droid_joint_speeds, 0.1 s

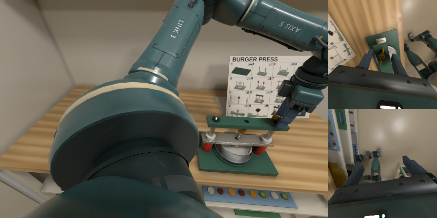R joints -9 120 31 128 -55 86 -132, 307 -282 263, 0 0 -100, 0 -100 0, 110. L joints -46 140 41 94 -58 73 -14, 486 264 195, 0 1 -100, -75 -66 -1, 52. Torso joints 425. Base. Head 72 39. Camera 55 81 483, 23 74 -63, 95 -30 0

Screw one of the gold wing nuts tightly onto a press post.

[0.00, -0.02, -0.01, 0.00, -0.01, 0.00, -0.01, 0.00, -0.02, 0.03, 0.01, -0.05, 0.01, 0.04, 2.04, 0.53, 0.002, 0.000, 0.000, 0.00, 0.00, 0.00]
